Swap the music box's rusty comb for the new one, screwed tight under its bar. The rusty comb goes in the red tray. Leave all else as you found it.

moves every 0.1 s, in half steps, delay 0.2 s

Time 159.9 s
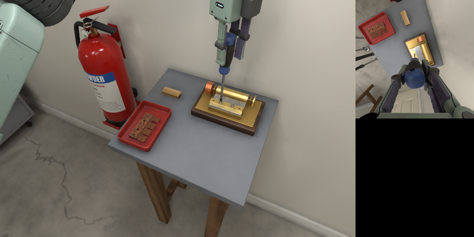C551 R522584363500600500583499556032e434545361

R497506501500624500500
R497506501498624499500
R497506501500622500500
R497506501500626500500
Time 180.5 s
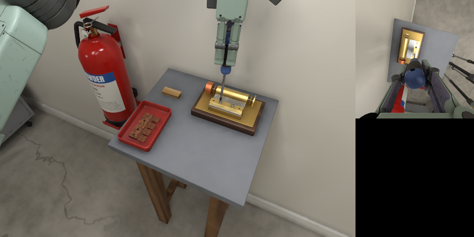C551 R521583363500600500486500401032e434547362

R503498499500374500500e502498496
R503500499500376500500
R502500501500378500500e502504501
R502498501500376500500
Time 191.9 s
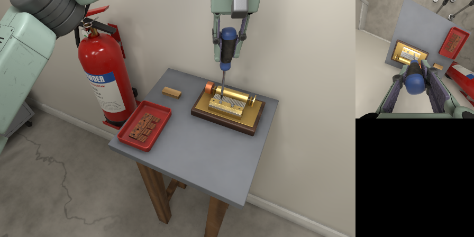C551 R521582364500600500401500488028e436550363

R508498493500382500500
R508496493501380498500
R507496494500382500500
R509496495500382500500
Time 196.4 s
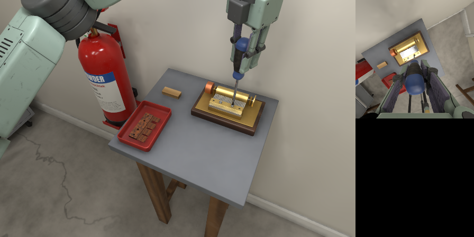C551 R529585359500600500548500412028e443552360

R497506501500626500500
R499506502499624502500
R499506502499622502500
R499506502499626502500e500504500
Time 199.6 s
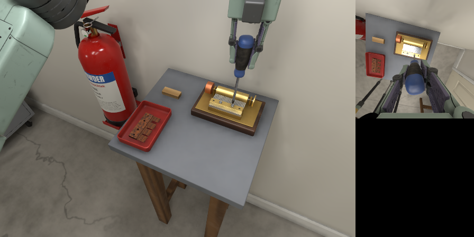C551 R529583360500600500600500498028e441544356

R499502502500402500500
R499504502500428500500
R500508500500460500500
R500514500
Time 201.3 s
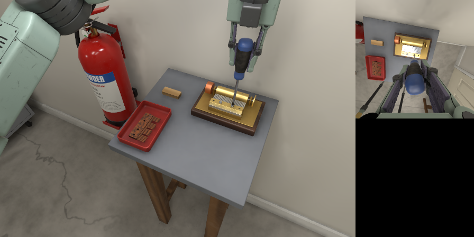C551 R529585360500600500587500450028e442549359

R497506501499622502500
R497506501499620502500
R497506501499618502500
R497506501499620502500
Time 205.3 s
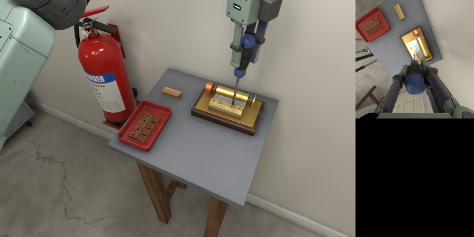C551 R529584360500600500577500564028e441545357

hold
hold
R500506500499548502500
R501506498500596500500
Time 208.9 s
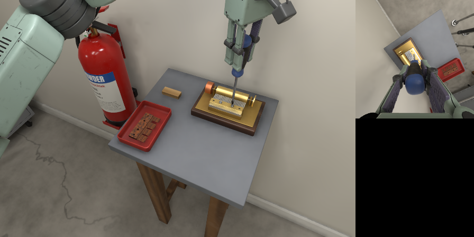C551 R528584360499600500421499439028e442550359

R503498499500378500500
R503498499500374500500
R502500501500376500500
R502500501500378500500
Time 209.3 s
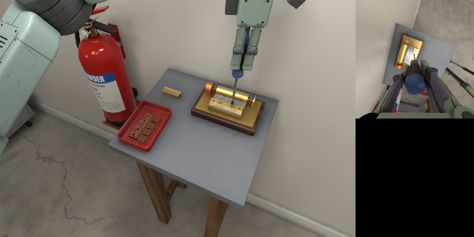C551 R529584359500600500509500400028e442547358

R502498501500378500500
R502498501500376500500e501498498
R501500503500374500500
R501502503500374500500e500500500
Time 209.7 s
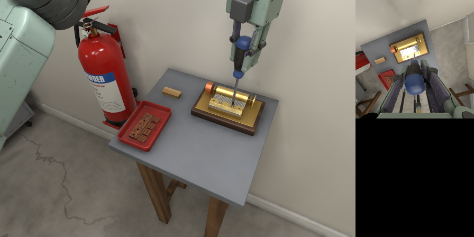C551 R529584360500600500583500444028e441544356

R499498502502376501500
R499500502500380500500e503508504
R501500503500402500500
R499504502500428500500
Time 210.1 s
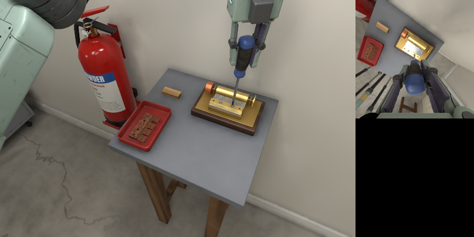C551 R529584360500600500598500520028e441543356

R500508500500458500500
R498514499
R499512502500498500500
hold
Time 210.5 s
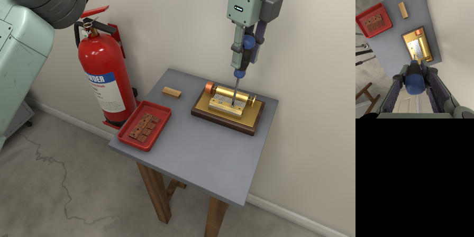C551 R529585360500600500573500569028e441544357

hold
R500506500500548500500
R501506498500596500500
R501506498500618500500
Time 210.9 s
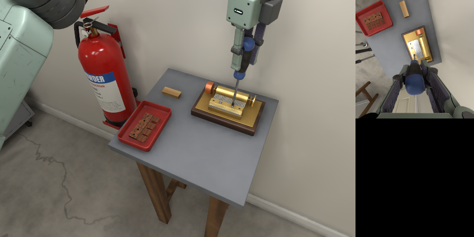C551 R529585360500600500573500569028e441544357

R501506498499620502500
R501506498500618500500
R498506499500622500500
R498506499500620500500
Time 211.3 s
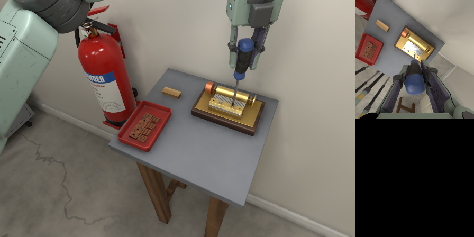C551 R529585360500600500600500502028e442547358

R498506499500622500500
R500506500499620502500
R499506502497618501500
R497506501497620501500
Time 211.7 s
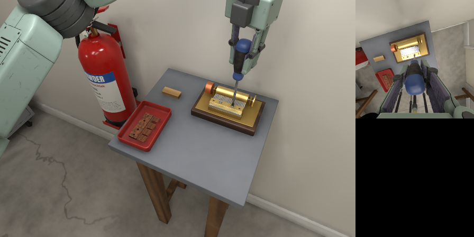C551 R529585359500600501557501418028e443551359

R497506501498620499500
R498506499499622502500
R499506502499622502500
R499506502499620502500
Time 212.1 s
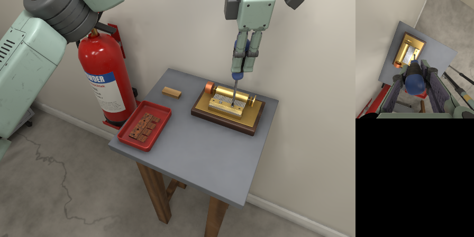C551 R528585359500600501476501403028e443554361

R499506502497620501500
R499506502497622501500e499502502
R499506502499620502500
R499506502499618502500
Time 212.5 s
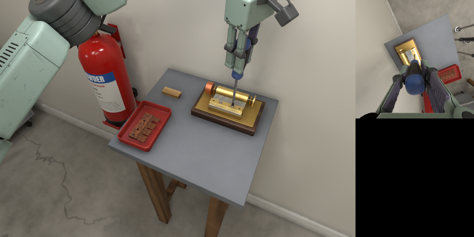C551 R528585360501600500411501455028e443556361

R499506502499618502500
R501506503499622502500
R501504503499612502500e499490497
R501496503499574502500
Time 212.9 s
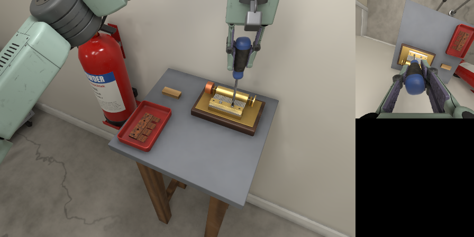C551 R528585360501600500404501527028e443557361

R500488500499524502500
R498488499502456501500
R499492497502406501500
R498498499500382500500
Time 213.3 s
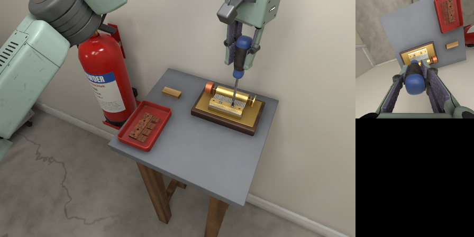C551 R528584360500600499427500569028e444554360

R499500497500378500500
R499500497500374500500
R499500497500374500500
R501500498500378500500
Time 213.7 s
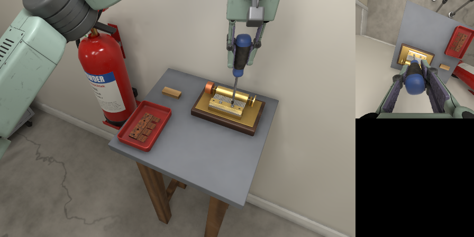C551 R528584360500600500400500491028e442551360

R501500498500376500500e498490495
R503498499500376500500
R503498499500374500500
R503498499502376501500
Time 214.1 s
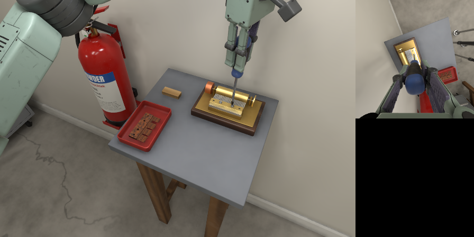C551 R528584359500600500435499424028e442549359

R501500498502376501500
R502500501501376498500
R502500501501378498500
R501498503500376500500e503500499
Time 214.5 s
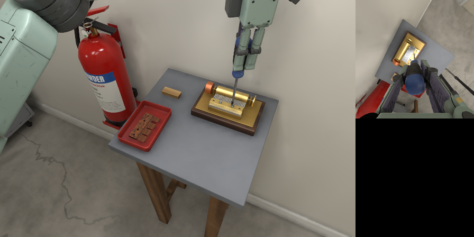C551 R529584359499600500520500402028e442546357

R502498501500376500500
R501502503500376500500e502500501
R502500501500378500500e503500499
R501500503500374500500e503508504
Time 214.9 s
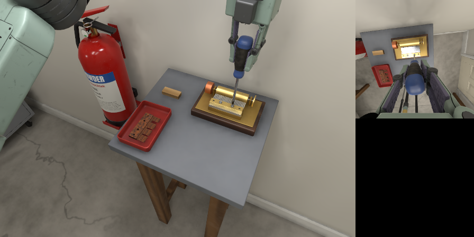C551 R529584360500600500589500455028e441544356

R499500502500378500500
R499500502500400500500
R500502500500428500500e500500500
R500510500500460500500
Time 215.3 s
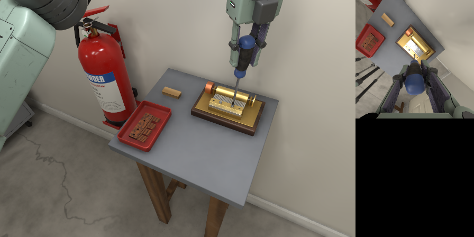C551 R529584360500600500591500540028e441544356

R500516500500486500500e499520511
R499510502e500516509
R500506500
hold
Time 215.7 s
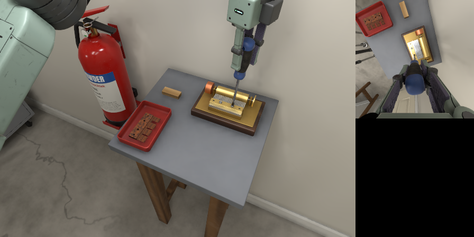C551 R529585360500600500573500569028e441546357

hold
R500506500500548500500
R500506500499596502500
R500506500499620502500
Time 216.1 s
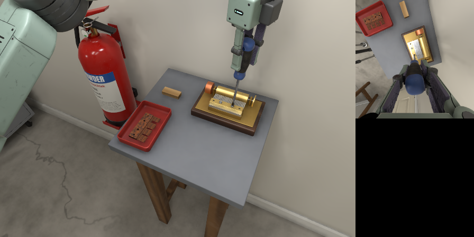C551 R529585360500600500580500560028e441547358

R501506498499620502500
R499506497500620500500
R498506499498620499500
R498506499497620501500
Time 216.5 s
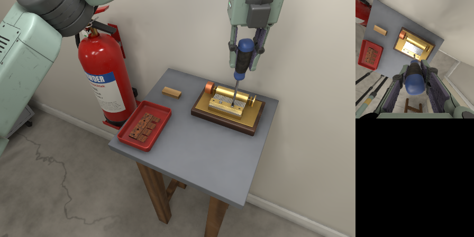C551 R529586360500600501598500480028e442550359

R498506499499618502500
R498506499500622500500
R498506499500620500500
R498506499499622502500
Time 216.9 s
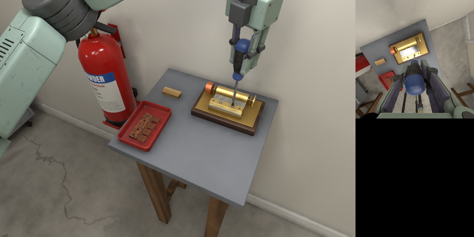C551 R529586359500600501558500419028e443552360

R500506500499620502500
R497506501497622501500
R497506501497622501500
R497506501497618501500e498506504
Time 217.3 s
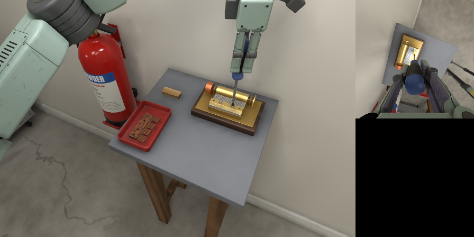C551 R528586359500600501476501403028e443555361

R499506502499622502500
R499506502499622502500
R499506502499622502500
R499506502499622502500
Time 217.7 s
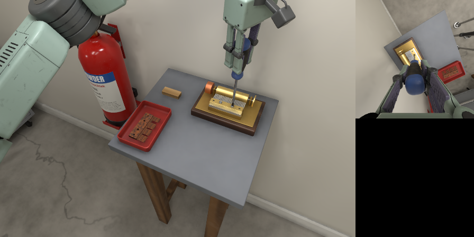C551 R528586360501600501407501463028e443556362

R501506503499622502500e499490497
R501506503499622502500
R501504503499614502500
R500496500501572503500
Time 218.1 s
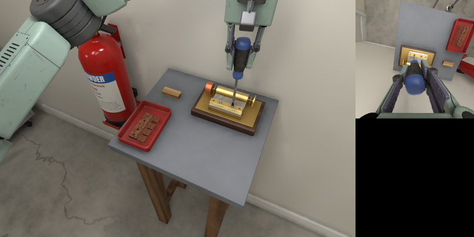C551 R528586360501600500407501537028e443556362

R500488500501520503500
R498488499499458502500
R499494497500406500500
R498500499500380500500
